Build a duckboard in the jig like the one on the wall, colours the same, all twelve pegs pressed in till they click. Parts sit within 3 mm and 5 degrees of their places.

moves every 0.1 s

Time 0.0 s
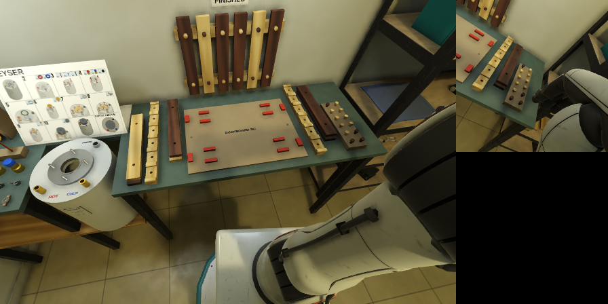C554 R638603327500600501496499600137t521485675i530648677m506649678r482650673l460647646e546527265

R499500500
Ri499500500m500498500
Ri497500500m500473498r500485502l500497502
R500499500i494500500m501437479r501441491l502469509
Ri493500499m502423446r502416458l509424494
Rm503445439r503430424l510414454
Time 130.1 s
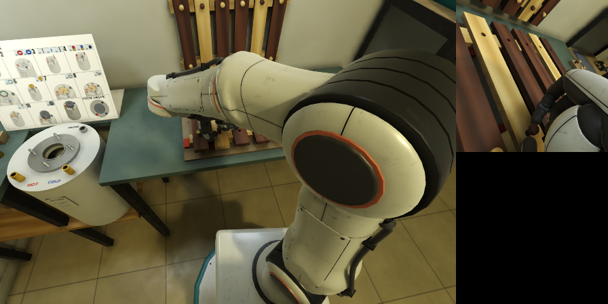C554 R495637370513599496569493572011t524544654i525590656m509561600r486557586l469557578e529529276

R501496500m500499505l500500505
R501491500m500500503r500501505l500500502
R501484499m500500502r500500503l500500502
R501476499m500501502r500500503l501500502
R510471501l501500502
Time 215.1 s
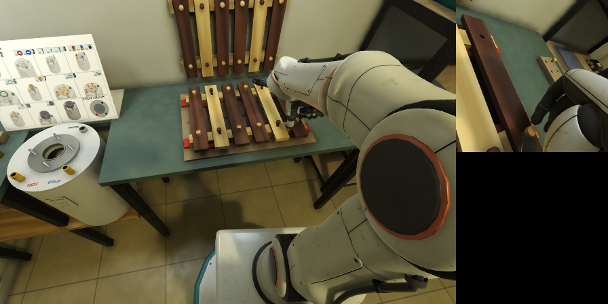C554 R566634382513599496570494572011t524544655i525590656m509561603r486557593l469556582e540527264

R503472502
R514474511m500500501
R527480523
R537491531
R542500535
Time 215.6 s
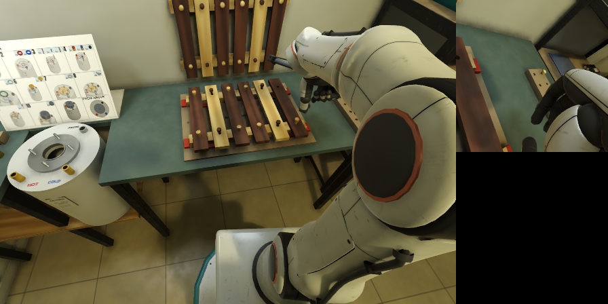C554 R578623393512599495569495572011t524544655i525590656m509561605r486557593l470556584e541527269

R543505536
R544505537
R543504536
R543504536
R543504536
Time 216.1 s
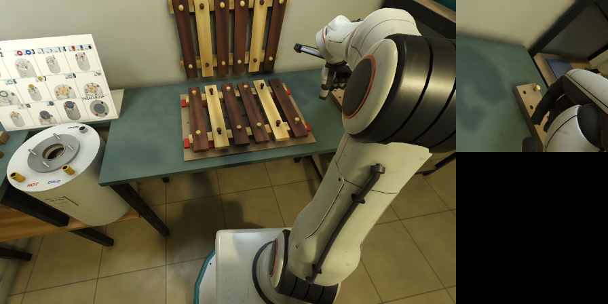C554 R601626413512599495569495572011t524544655i525590656m509561605r486557593l470556584e547532291

R544505536
R543505535
R543504536
R543504536
R541506535
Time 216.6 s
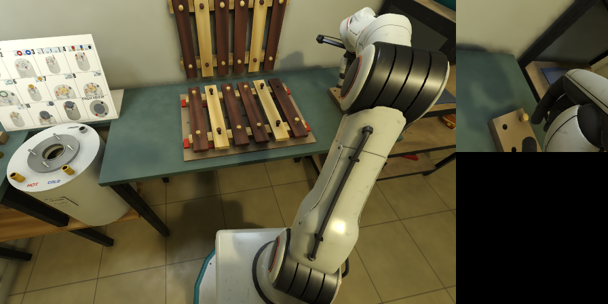C554 R624629432512599494569496572011t524544655i525590656m509561605r486557593l470556584e559544312

R532518527
R521529519
R510530509
R503523502
R499512499
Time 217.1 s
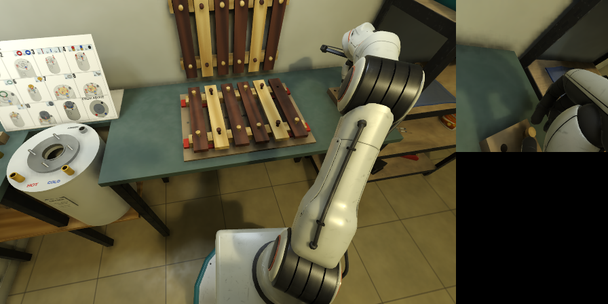C554 R633642439513599495569495572011t524544655i525590656m509561605r486557594l470556584e566555322

hold
R498499500
R499499500
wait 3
R499498499
hold
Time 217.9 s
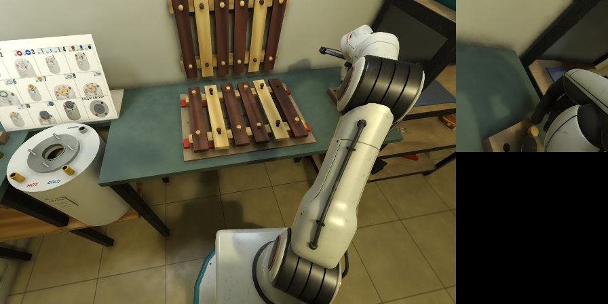C554 R632642439513599496569494572011t524544655i525590656m509561605r486557594l470556584e565554322

hold
hold
R500500499t500505500i500496501
R500500498
Ri500495500
Rt500502500i501494500
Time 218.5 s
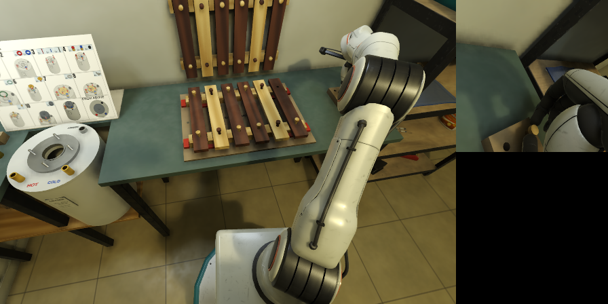C554 R632642439513599496569494572005t524548655i525587657m509561605r486557594l470556584e565554322

Rt500502500i501494500
Rt500502500i501494500
Rt500500499i500498498
Rt501503497i501496496m500501497r500500497l501500498
R500494499t501507496i501493495m500500495r500500496l501501496
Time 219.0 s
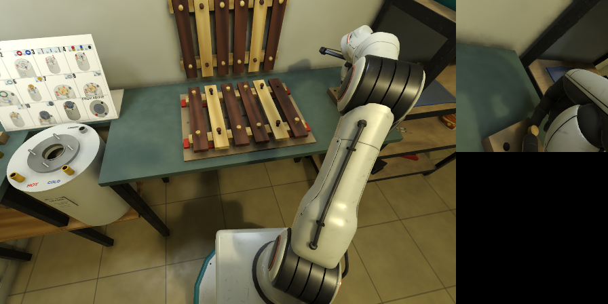C554 R632642439513599496569494572002t524549654i526582656m509562603r486557592l470556583e565554322

R500487499t501508496r500500496
R500478499t501508497i501493497m500500495r500500496l501501496
R498472500m500500496r500500496l501501497
R495468500m500500496r500501496l500501497
R488469499m500500496r500501496l500501497
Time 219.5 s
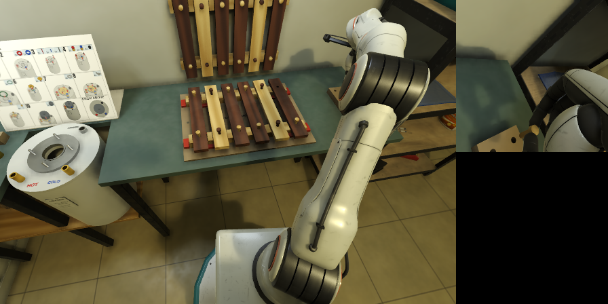C554 R632631439513599496569494572001t524550654i526582656m509562597r486557586l470558577e564552320

R471478498m500500496r500501496l500501497
R454491497m500500496r500501496l500501497
R446499497m500501496r500501496l500501497
R445500497
R445500497m500502498r499502498
